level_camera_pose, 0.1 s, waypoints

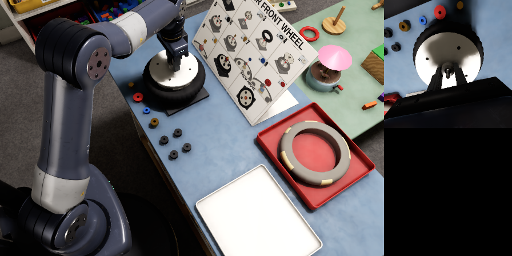R -56 722 621, -1 100 -1, -51 0 86, 29. Base. Camera 843, 0 88 47, 100 0 0
R486680405499600499449500586029 B500500500

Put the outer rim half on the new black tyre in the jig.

R486682405499600500449500586001
